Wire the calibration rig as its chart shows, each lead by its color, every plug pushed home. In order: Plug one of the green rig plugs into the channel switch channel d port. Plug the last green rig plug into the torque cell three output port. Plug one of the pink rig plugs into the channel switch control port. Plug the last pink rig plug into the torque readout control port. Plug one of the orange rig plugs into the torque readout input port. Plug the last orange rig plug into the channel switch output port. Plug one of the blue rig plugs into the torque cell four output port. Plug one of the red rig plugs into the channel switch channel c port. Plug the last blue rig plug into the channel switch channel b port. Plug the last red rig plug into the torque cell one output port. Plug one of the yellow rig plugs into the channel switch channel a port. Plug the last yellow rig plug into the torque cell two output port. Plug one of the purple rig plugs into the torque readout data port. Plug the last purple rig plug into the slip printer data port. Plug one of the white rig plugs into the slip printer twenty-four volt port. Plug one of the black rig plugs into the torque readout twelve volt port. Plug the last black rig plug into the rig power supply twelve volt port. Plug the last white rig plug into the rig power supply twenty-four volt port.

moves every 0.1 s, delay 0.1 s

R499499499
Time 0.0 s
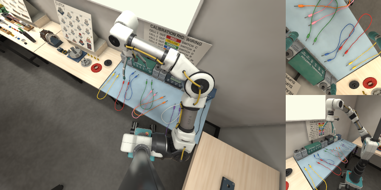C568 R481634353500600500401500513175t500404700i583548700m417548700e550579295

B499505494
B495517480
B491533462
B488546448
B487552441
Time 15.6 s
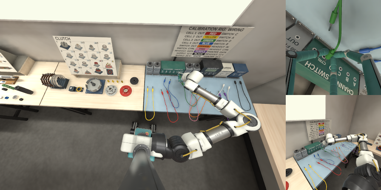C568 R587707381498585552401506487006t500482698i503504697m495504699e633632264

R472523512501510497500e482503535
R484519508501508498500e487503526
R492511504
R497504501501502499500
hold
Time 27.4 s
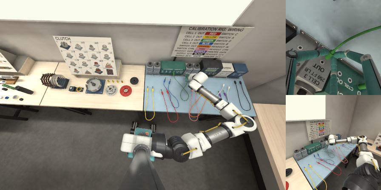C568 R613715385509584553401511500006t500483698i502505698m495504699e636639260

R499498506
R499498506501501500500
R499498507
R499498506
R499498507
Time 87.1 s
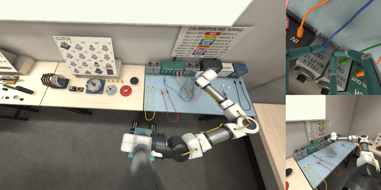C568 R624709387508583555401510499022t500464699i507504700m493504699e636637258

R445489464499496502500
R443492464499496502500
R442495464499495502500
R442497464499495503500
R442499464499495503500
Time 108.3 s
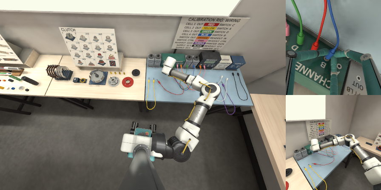C568 R561715422512584552401510506005t500483697i503504698m497503698e599631308

R499498511
R499497508
hold
hold
hold
R498498499
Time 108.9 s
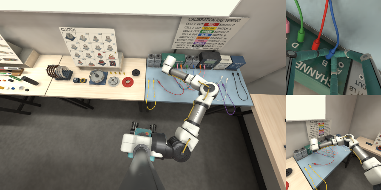C568 R561715424512584552401510506005t500483697i504504698m497503697e597632309

R498498494
R498498493
hold
hold
hold
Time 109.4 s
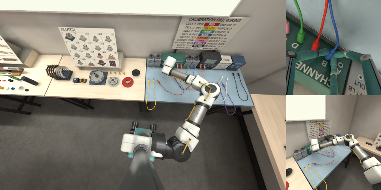C568 R561715422512584553401510506005t500483697i503504698m496503698e598631307

hold
Rt500486500i505501501m497501501
Rt500487500i505501502
Rt500487499
Rt500487501
Rt500494502i501500500
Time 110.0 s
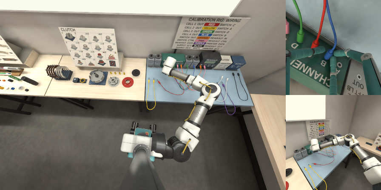C568 R561715422511584553401510506018t500470697i507504700m493504699e599631307

R499499499t500498502
Rt500502503
Rt500503502
hold
Rt500501500
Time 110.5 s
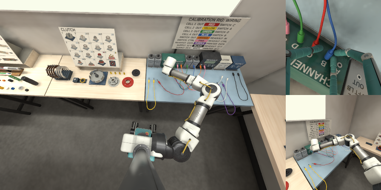C568 R561715422512584553401510506021t500466700i508504700m493504699e599631306

Rt500499499
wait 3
R497490493
R494482486
R489475473500494501500t500499500
R484475462499488502500e525485477
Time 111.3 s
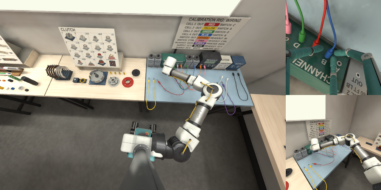C568 R560712419511584553401510506021t500466700i508504700m493504699e600630305

R481479451499484502500t500499500e532487470
R477485444499482503500t500499500e533489467
R474491440499481503500
R473496438499480503500
R473501438498480503500
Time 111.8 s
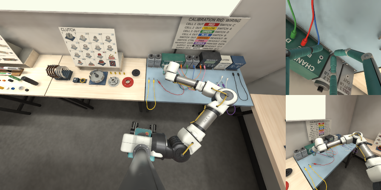C568 R551706400497584554402507484022t500465700i508504700m493504699e612625295

R473505440498481503500
R475509444498481503500e522506474
R478515451499481503500
R485519463499480503500
R491521475499481503500
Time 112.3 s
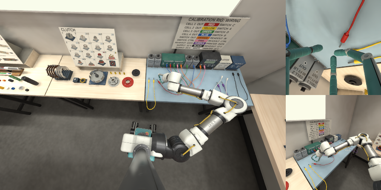C568 R541709378480585549409503458022t500465700i508504700m493504699e622627284

R496515486499486502500
hold
hold
R498500499
hold
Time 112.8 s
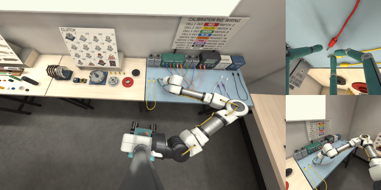C568 R539714373471585545416501445022t500465700i508504700m493504699e625631280

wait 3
R499499499
hold
hold
R498510498499501500500
R498520498499502500500
R498526498
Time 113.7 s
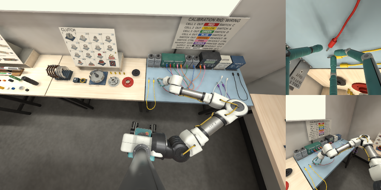C568 R539716373471585545416500446022t500465700i508504700m493504699e625631281

R499524499
R499519499
R499514498
R499508499
hold
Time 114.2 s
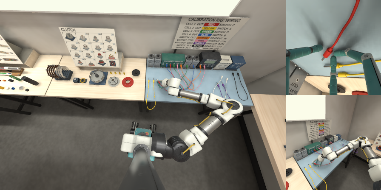C568 R538724373472585545415500447021t500465700i505504698m493504699e625636282

Ri505502502
Ri508503504
Rt500499500i511504505
Ri513504505
Rt500506500i503501501
Rt500512500i503501501m499500500
Rt500512500
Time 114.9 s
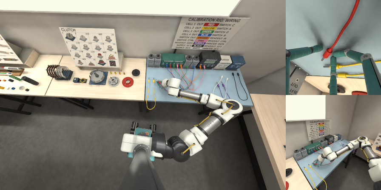C568 R539724373472585545415500447018t500468700i504503698m493504699e625636283

Rt500512500
Rt500512500
Rt500512500
Rt500506497i493494497m509495496
Rt500517492i476483487m526484487
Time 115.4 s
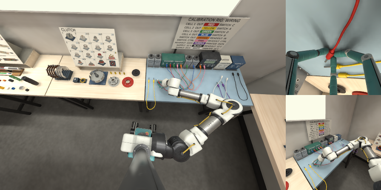C568 R539724374472585545415501447011t500482701i505505699m492505699e625636283

Rt500529486i462475475m539477476
Rt500533486i461476474m540477475
R499496499t500534486m540477474
R499487499
R496474503500503500500e497483500
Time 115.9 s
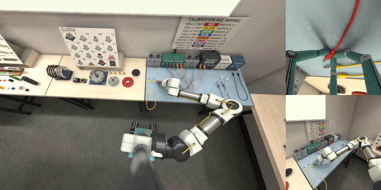C568 R539724373472585545415500447006t500483698i502504697m495503698e625637282

R491460510500508499500t500526490i470480481m533481481
R483455521500513498500t500522492i474482484m529483484
R474457535501515497500
R467466547501516496500
R462478555501517496500
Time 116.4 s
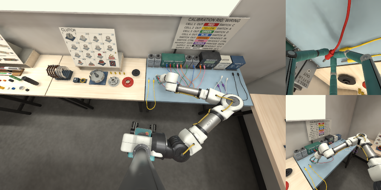C568 R534710381479585548409502458006t500482698i502504698m495503698e619628288

R460489560501517496500e439489553
R460498561501517497500
R462506559502517497500t500526490i469480481m533481481
R467514554502517497500t500530488i466477477m537479477
R474520543502517497500t500533486i462475474m540476474
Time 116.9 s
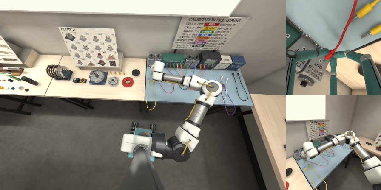C568 R521708404495586551402506480006t500482698i502504698m495503698e595624307

R482522531502517497500
R489519518502514497500
R494511509t500529488i466477477m537478477
Rt500522492i474482484m529483484
hold
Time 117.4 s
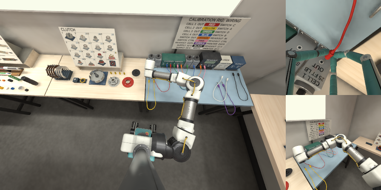C568 R516715415508585552401510499006t500483697i502504697m495503698e578630317

hold
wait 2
R499499501501502500500
R499499503
R499499505501503500500e493502503
R499499506e492500503
